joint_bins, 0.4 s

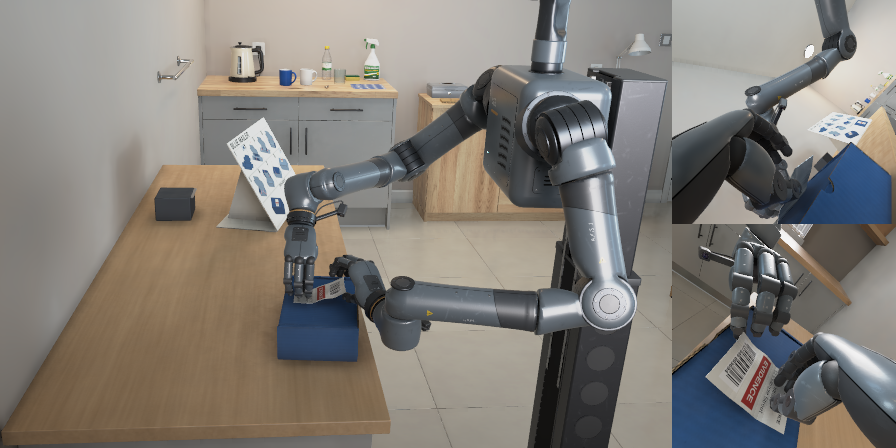R joints 38 29 -50 95 69 -61 -35, 521 37 892, 1 5 -100, 6 100 5, 10, tips 17 34 124, 25 60 124, 6 60 124, -14 61 121. L joints -17 22 -9 111 119 -52 -107, 432 65 919, 50 -71 -49, -10 51 -85, 31, tips 17 -22 124, 26 -70 125, 6 -70 124, -15 -70 121. Torso joints 738. Base. Camera 482 1374 1519, -2 -94 -34, -100 1 3

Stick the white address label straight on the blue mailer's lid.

127 127 127 126 128 129 126 28 128 128 128 128 128 128 128 128 128 128 128 128 128 129 127 129 126 130 130 80 128 128 128 128 128 128 128 128 128 128 128 128 128 128 128 128
